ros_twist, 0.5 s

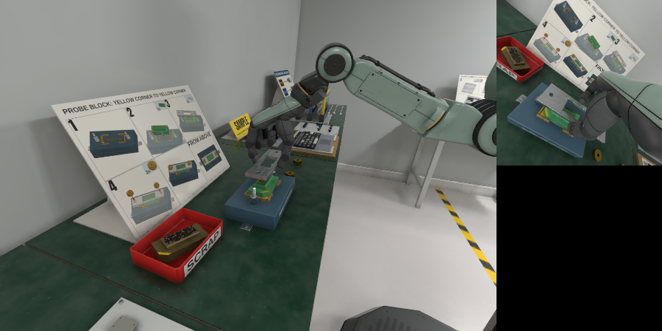R 519 219 117, 0 -1 -100, 96 28 -1, 29, tips 20 22 148, 19 87 150, 8 54 76, -13 51 67. Camera 206 703 353, 56 -72 -40, -78 -62 3

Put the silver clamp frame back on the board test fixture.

twist: {linear: {x: -0.004, y: 0.025, z: -0.029}, angular: {x: 0.00, y: 0.00, z: 0.00}}
gripper: {position: 0.014}
thumb: {thumb_x: 0.000, thumb_y: 0.000, thumb_z: 0.000}
index: {index_x: 0.000, index_y: 0.000, index_z: 0.000}
middle: {middle_x: 0.000, middle_y: 0.000, middle_z: 0.000}
ring: {ring_x: 0.000, ring_y: 0.000, ring_z: 0.000}
